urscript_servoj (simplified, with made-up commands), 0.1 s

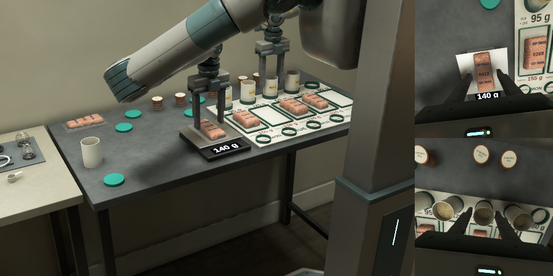R joints 77 29 -106 92 -103 68 -113, 604 -150 72, 0 0 -100, 0 -100 0, 68. L joints 38 48 -67 126 53 -94 71, 416 228 68, 0 0 -100, 2 -100 0, 76. Torso joints 895. Base. Camera -828 911 761, 78 -42 -47, -48 -88 -1
right: servoj([1.3424, 0.5146, -1.8472, 1.6034, -1.8010, 1.1932, -1.9785])
right: rq_move(120)
left: servoj([0.6675, 0.8302, -1.1741, 2.2026, 0.9179, -1.6462, 1.2418])
left: rq_move(103)
set_torso([0.895])
set_base([0.000, 0.000, 0.0000])

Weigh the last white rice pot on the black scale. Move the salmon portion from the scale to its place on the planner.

right: servoj([1.3853, 0.5306, -1.8314, 1.6504, -1.7729, 1.2321, -1.9637])
left: servoj([0.7145, 0.8833, -1.1451, 2.2524, 0.9982, -1.6725, 1.2406])
set_torso([0.896])
set_base([0.000, 0.000, 0.0001])
